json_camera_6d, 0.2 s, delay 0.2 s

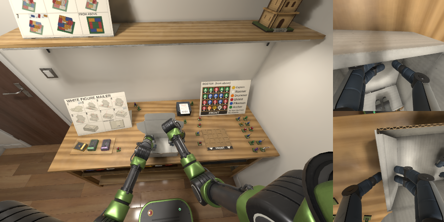R 65 235 914, -11 64 76, -99 -4 -11, 22, tips 0 -19 142, 12 20 144, -12 18 144. L -94 240 935, 19 31 93, -4 -94 33, 13, tips 0 16 146, 12 -14 146, -12 -15 147. Base. Head -5 50. Camera 894, 0 -65 -76
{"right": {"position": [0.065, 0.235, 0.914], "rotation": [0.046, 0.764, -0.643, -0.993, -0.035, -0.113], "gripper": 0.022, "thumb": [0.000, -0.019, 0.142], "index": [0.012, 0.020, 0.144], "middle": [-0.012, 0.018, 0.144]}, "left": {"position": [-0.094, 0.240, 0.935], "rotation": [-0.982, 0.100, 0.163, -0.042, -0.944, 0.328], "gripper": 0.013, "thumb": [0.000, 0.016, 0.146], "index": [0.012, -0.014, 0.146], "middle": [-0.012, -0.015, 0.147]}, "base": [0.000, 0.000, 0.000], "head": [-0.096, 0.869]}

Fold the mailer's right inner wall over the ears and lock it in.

{"right": {"position": [0.069, 0.241, 0.921], "rotation": [0.046, 0.762, -0.646, -0.999, 0.041, -0.022], "gripper": 0.002, "thumb": [0.000, -0.004, 0.138], "index": [0.012, 0.010, 0.142], "middle": [-0.012, 0.007, 0.142]}, "left": {"position": [-0.095, 0.250, 0.940], "rotation": [-0.980, 0.113, 0.164, -0.050, -0.938, 0.343], "gripper": 0.032, "thumb": [0.000, 0.016, 0.146], "index": [0.012, -0.052, 0.150], "middle": [-0.012, -0.016, 0.147]}, "base": [0.000, 0.000, 0.000], "head": [-0.096, 0.869]}
